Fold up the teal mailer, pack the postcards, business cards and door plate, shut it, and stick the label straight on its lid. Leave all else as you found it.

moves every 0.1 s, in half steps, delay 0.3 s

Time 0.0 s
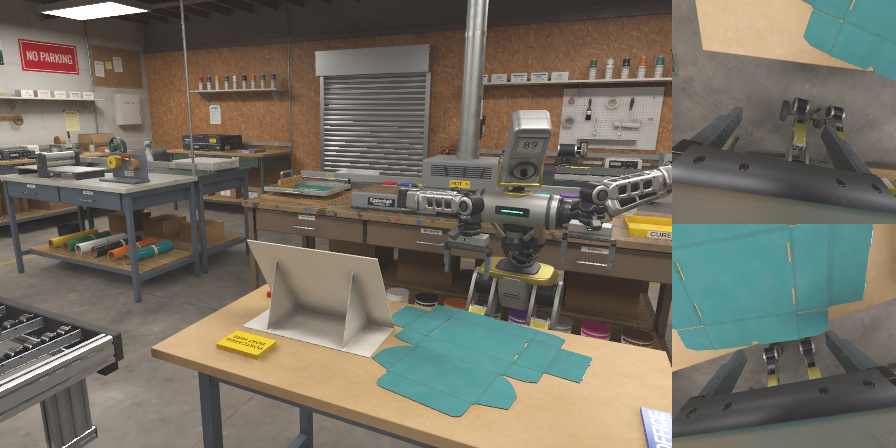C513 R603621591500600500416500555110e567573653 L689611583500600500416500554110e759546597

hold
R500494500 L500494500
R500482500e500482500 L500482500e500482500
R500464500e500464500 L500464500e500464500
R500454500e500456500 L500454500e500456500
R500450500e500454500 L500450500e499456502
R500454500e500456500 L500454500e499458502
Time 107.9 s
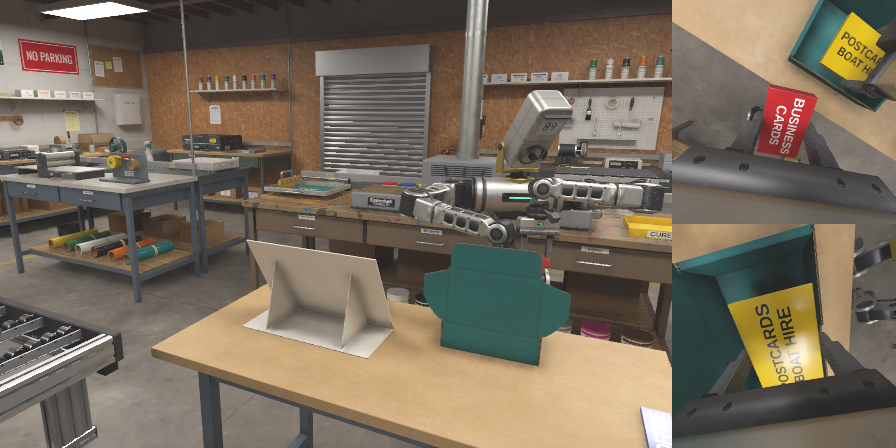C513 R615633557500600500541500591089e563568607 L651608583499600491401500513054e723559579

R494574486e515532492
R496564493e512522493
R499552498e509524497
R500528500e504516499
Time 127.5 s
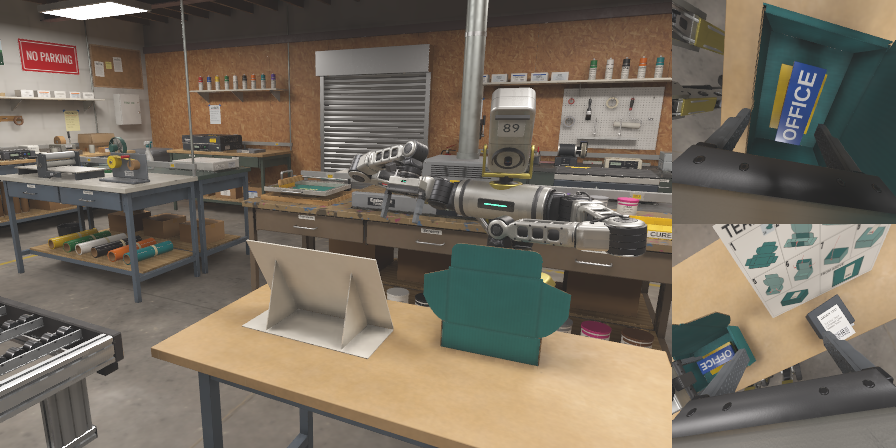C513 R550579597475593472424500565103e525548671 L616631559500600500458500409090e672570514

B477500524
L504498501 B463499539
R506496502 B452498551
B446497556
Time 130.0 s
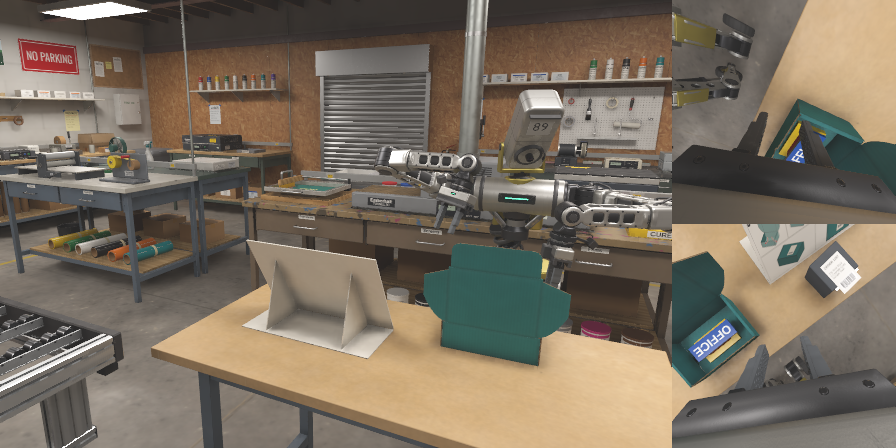C513 R586590603463592489443487581045e548538652 L656621563488599504477501403045e735568560

R504516507511558497500e520492477 L508458417503508511500
R502512507513558498500e520488483 L502458417502508513500
R502508507514558496500e512496487 L495458417504508516500
R502504507512558495500 L484460420504508516500
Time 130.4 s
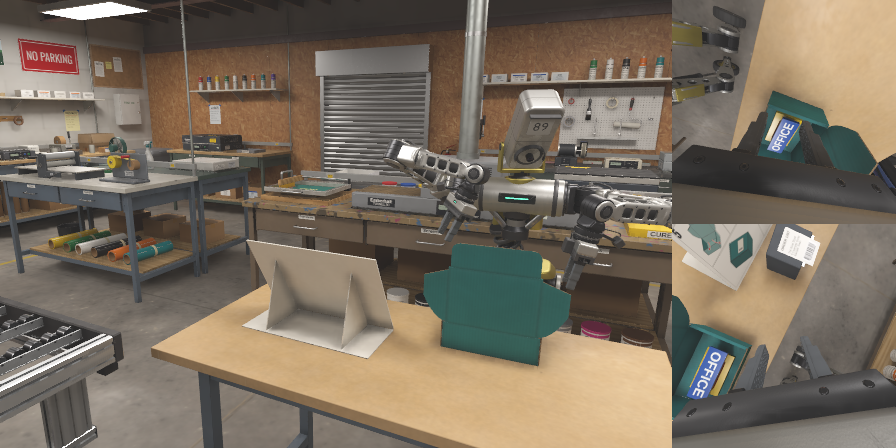C513 R587595605462591514485479597045e555533644 L659611544479597508471502404045e739566561

R501502504514558494500 L468464424504510516500
R499500504515556492500 L451468433504510516500
R499498502515556492500 L444474442504510516500
R499494502517558493500 L462484468
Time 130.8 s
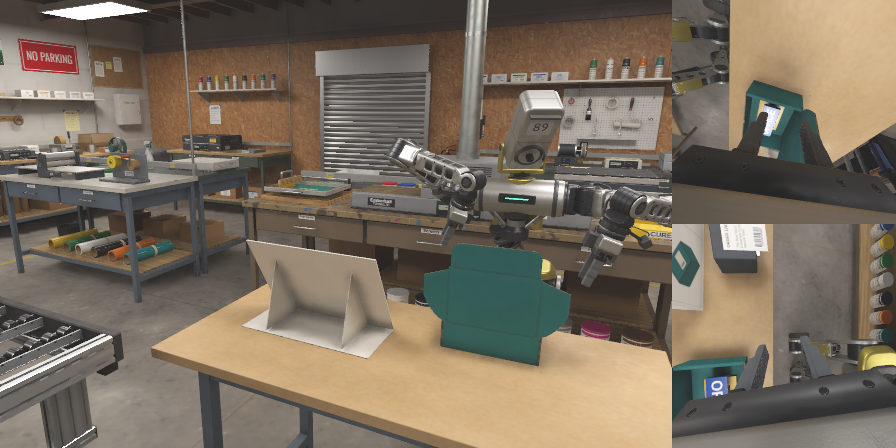C513 R588597606477590538528469591045e557533641 L658602526469594513465502406045e733565559

R498492499517558493500e491510503 L486496490
R497490495517556491500e490508505
R498488491517556491500e486518506 L500502500499500502500
R495488488519556491500e483524507
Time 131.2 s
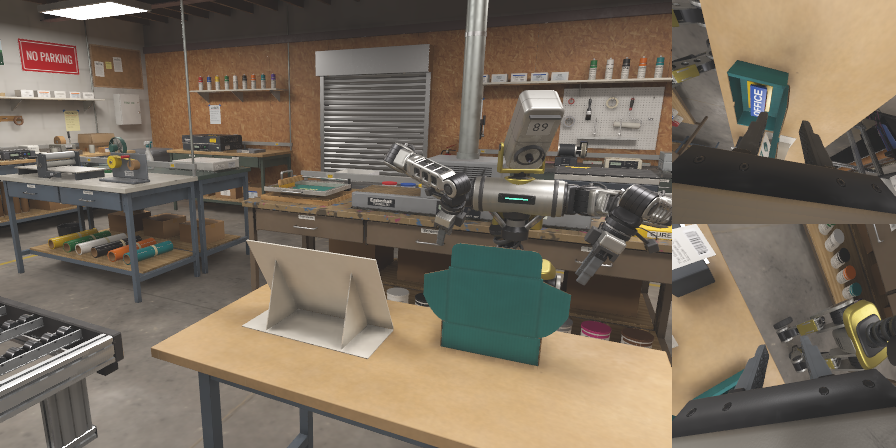C513 R587596607502584553561456566045e555536641 L648596514460590519458501409045e716563557

R496486486520554489500 L500500500
R495484482520554489500
R494484479522554490500
R493484475524554490500
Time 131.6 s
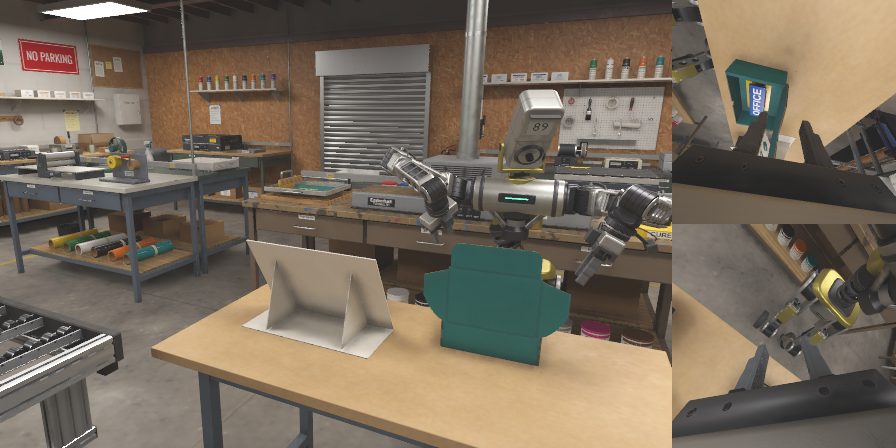C513 R587594605533575557579445528045e552540643 L648596514460590518459500409045e716563557

R492484471524554490500
R491484466524554490500
R491484462524554490500e486522512
R490484457526554491500e486524511
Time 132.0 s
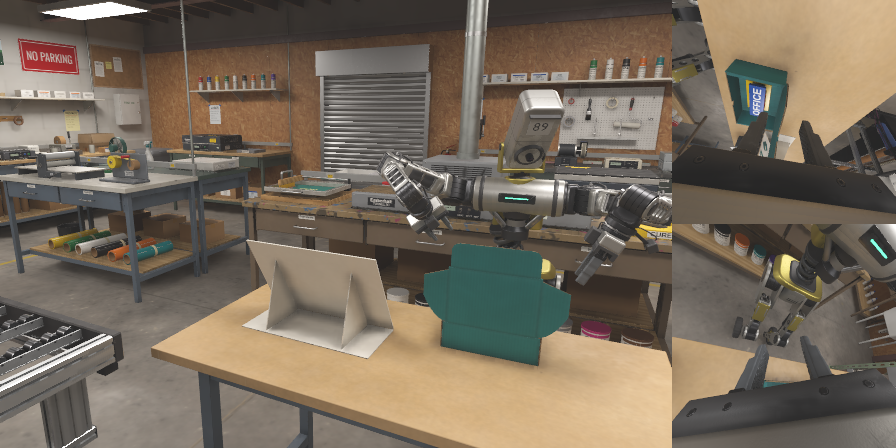C513 R586590600561562549577438484045e549544645 L648596514460590518459500409045e716563557

R487486452528554492500e488524511
R488486448528552492500e492518506
R487486444528552492500
R487488440529552494500
